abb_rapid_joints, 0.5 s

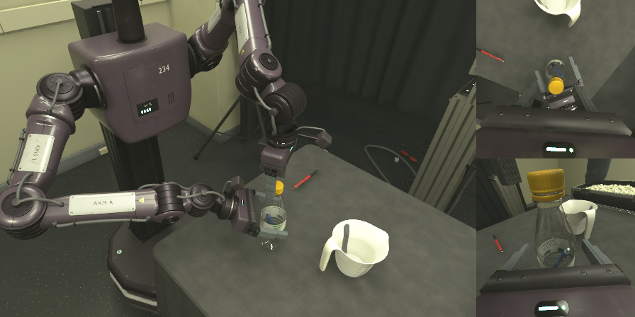R joints 62 43 -85 107 -6 -18 71, 572 47 102, 61 72 -34, 76 -65 0, 103. L joints 138 -3 -142 76 -46 58 -168, 562 37 220, 0 0 -100, 38 -93 0, 69. Torso joints 586. Camera 908 -419 743, -56 54 -62, 69 72 1
T_ROB_R: MoveAbsJ [62.1,43.0,-85.1,107.0,-6.3,-18.2,71.0], vmax, fine, tool0;
T_ROB_R: g_MoveTo 103.2;
T_ROB_L: MoveAbsJ [137.9,-2.9,-142.4,76.4,-45.9,58.1,-167.9], vmax, fine, tool0;
T_ROB_L: g_MoveTo 69.2;
Set_torso [586.3];

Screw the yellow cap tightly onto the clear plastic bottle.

T_ROB_R: MoveAbsJ [62.7,57.0,-84.9,120.5,-6.8,-17.6,72.8], vmax, fine, tool0;
T_ROB_R: g_MoveTo 103.8;
T_ROB_L: MoveAbsJ [142.6,-4.9,-144.3,72.8,-46.9,65.8,-170.2], vmax, fine, tool0;
T_ROB_L: g_MoveTo 69.7;
Set_torso [585.1];
